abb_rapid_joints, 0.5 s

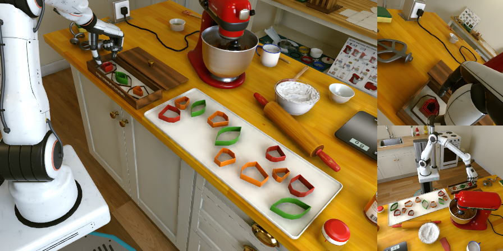R joints -57 20 100 -50 43 54, 469 506 975, -1 -2 -100, 95 31 -2, 30, tips 21 30 177, 22 102 178, 9 62 94, -14 58 84, -31 58 75. Torso joints 501. Base. Camera 39 -600 1649, 47 58 -67, 81 -58 6
MoveAbsJ [-56.8,20.1,99.8,-49.5,43.2,53.7], vmax, fine, tool0;
g_MoveTo 30.5;
Set_thumb [21.5,30.0,176.8];
Set_index [21.6,101.7,177.9];
Set_middle [9.0,61.9,94.4];
Set_ring [-14.4,58.3,84.0];
Set_little [-31.1,57.8,75.5];
Set_torso [501.1];
Set_base [0.0,0.0,0.0];

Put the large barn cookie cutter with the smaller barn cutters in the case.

MoveAbsJ [-51.6,13.8,105.5,-55.4,53.3,63.6], vmax, fine, tool0;
g_MoveTo 31.2;
Set_thumb [21.7,30.3,176.9];
Set_index [21.6,102.2,177.9];
Set_middle [9.0,61.7,105.1];
Set_ring [-14.3,57.8,92.6];
Set_little [-30.8,57.6,81.8];
Set_base [-0.1,-0.1,0.0];
